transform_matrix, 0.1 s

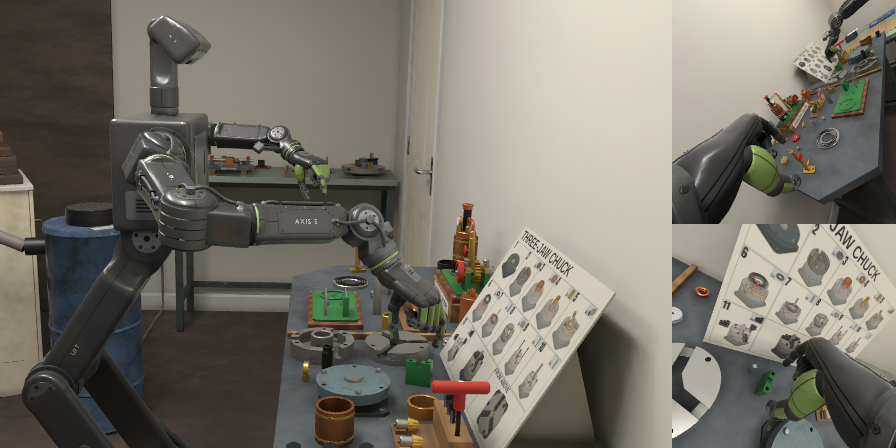R 545 -459 88, -1 0 -100, 94 -34 -1, 38, tips 15 10 125, 15 83 125, 6 44 74, -10 40 66, -22 39 60. L 366 333 206, 27 -31 -91, -61 68 -41, 35, tips 15 -13 125, 15 -81 126, 6 -43 74, -10 -40 66, -21 -39 60. Base. Camera 359 -1664 546, 3 98 -21, 100 -3 3
right matrix: 0.342 0.940 -0.007 0.545 0.940 -0.342 -0.003 -0.459 -0.005 -0.005 -1.000 0.088; gripper: 0.038; thumb: 0.015 0.010 0.125; index: 0.015 0.083 0.125; middle: 0.006 0.044 0.074; ring: -0.010 0.040 0.066; little: -0.022 0.039 0.060
left matrix: -0.743 -0.612 0.272 0.366 -0.670 0.677 -0.306 0.333 0.004 -0.409 -0.912 0.206; gripper: 0.035; thumb: 0.015 -0.013 0.125; index: 0.015 -0.081 0.126; middle: 0.006 -0.043 0.074; ring: -0.010 -0.040 0.066; little: -0.021 -0.039 0.060
base: 0.000 0.000 0.000

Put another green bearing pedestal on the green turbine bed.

right matrix: 0.342 0.940 0.001 0.551 0.940 -0.342 -0.003 -0.460 -0.002 0.002 -1.000 0.079; index: 0.015 0.084 0.125; ring: -0.010 0.040 0.065; little: -0.021 0.039 0.060
left matrix: -0.743 -0.612 0.273 0.366 -0.670 0.676 -0.307 0.333 0.003 -0.410 -0.912 0.206; gripper: 0.034
